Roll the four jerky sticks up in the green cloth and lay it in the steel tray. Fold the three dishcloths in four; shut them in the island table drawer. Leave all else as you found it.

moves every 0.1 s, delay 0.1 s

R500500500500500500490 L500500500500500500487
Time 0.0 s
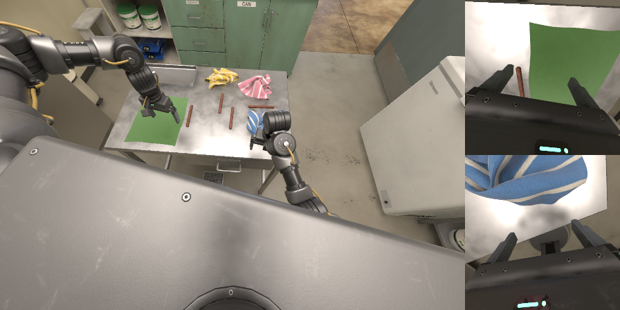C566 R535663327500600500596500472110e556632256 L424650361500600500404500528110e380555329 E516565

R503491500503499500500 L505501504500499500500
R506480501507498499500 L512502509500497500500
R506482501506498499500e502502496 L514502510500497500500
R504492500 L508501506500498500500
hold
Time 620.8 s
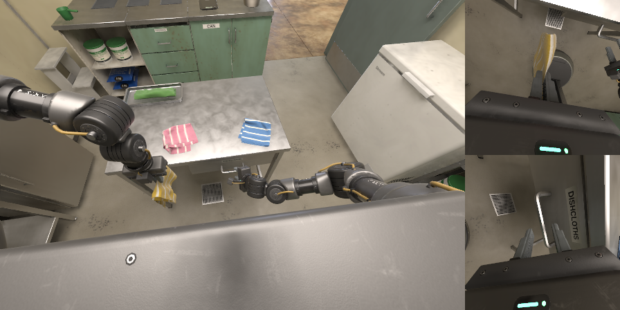C561 R504695333465572560489433574037e591622294 L434637300500600500599500512004e380542305 E493560

hold
hold
R496506505
R493512509500500500496
R492514511
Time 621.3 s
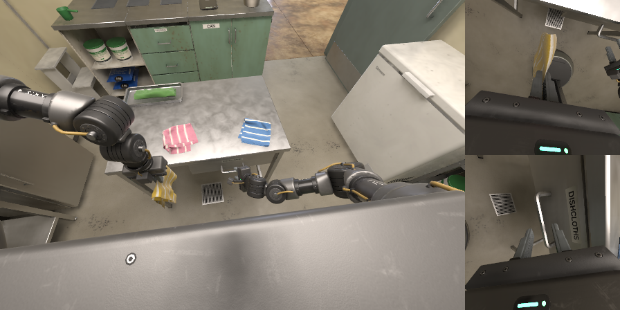C561 R503697334465572560489433574037e589622294 L434637300500600500599500512004e379542306 E493560

R493512509500500500494
R495509508
R496507506
R498505505
R498504503
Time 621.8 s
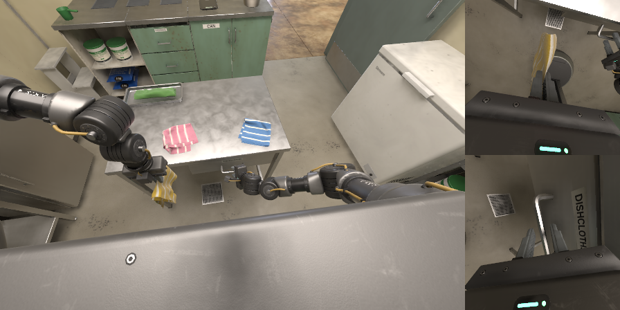C561 R500702338465572560489433574031e585624294 L434637300500600500599500512004e380542305 E493560

hold
hold
hold
R500500500500500500491
hold
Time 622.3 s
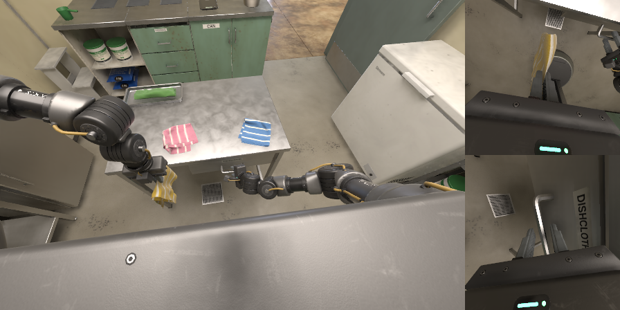C561 R500703339465572560489433574031e584624294 L434637300500600500599500512004e380542305 E493560

hold
hold
R500500500500500500493
hold
hold
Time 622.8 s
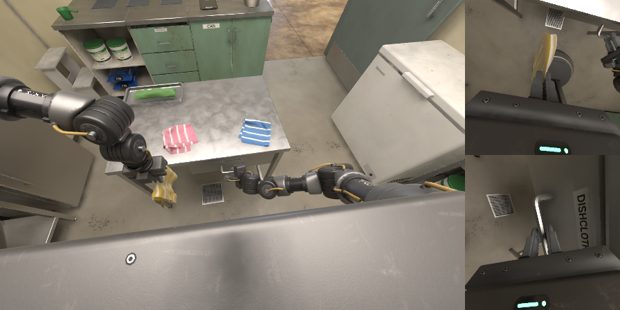C561 R500703339465572560489433574015e584624294 L434637300500600500599500512004e380542305 E493560

hold
R500499500500500500494
hold
hold
hold
R500500499500500500494
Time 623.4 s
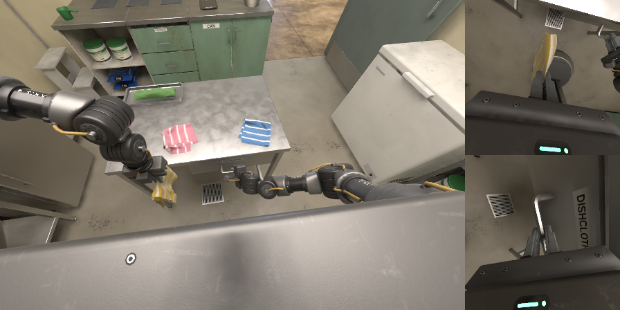C561 R500703339465572560489433574012e584624294 L434637300500600500599500512004e380542305 E493560

R500500499500500500494
R500500499500500500494
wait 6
R501500497
R501500495
R501500493
R501500491
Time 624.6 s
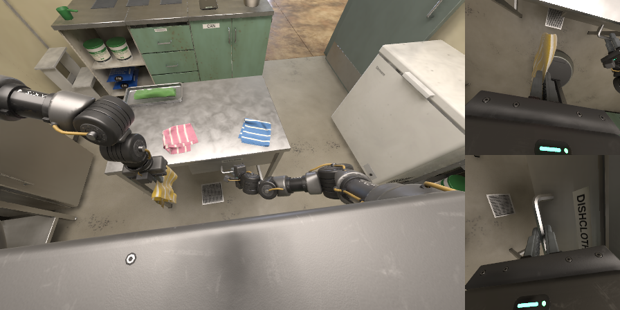C561 R500703339465572560489433573012e584624294 L434637300500600500599500512004e380542305 E493560

R502500489
R502500487
R502500485
R502500484
R502500484
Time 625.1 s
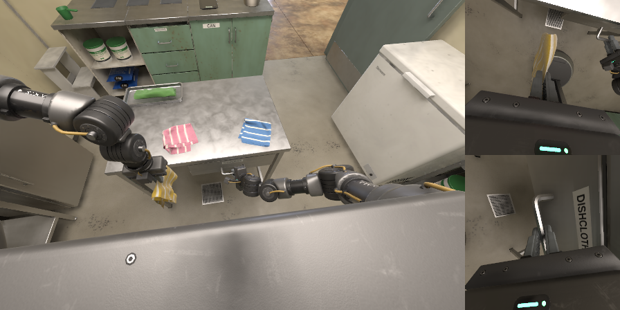C561 R500703336465571560489433573012e585625292 L434637300500600500599500512004e380542305 E493560

R502500484
R502500485
R503500484
R503500482
R503500480
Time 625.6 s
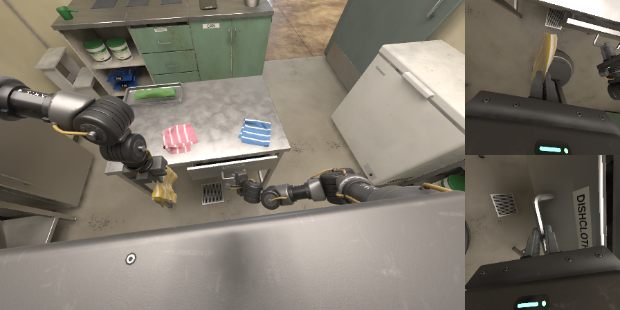C561 R501703329465571561489433573012e587626289 L434637300500600500599500512004e380542305 E493560

R503500479
R503500479
R503500478
R503500477
R503500477
